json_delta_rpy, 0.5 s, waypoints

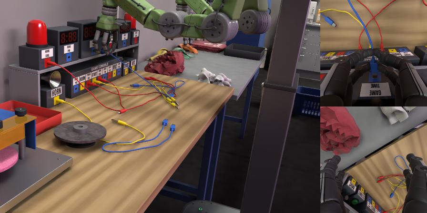R 441 -400 189, 0 0 -100, -87 50 0, 126, tips 18 -74 147, 18 74 147, -18 74 147, -18 -74 147. L 585 121 177, 8 -1 -100, 8 100 0, 0, tips 19 5 144, 18 -7 144, -18 -11 146, -18 14 146. Base. Camera -148 1423 461, 32 -89 -32, -93 -37 9

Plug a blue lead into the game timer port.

{"right": {"position": {"x": 0.3, "y": -0.3, "z": -0.3}, "index": {"index_x": 0.0, "index_y": -0.1, "index_z": 0.0}}, "left": {"position": {"x": 12.6, "y": 0.7, "z": -2.0}, "rotation": {"roll": 0.2, "pitch": -1.9, "yaw": -0.6}, "thumb": {"thumb_x": 0.0, "thumb_y": -14.9, "thumb_z": -8.1}, "index": {"index_x": 0.0, "index_y": 19.7, "index_z": -11.2}, "middle": {"middle_x": 0.0, "middle_y": 27.4, "middle_z": -14.4}, "ring": {"ring_x": 0.0, "ring_y": -27.8, "ring_z": -13.9}}}
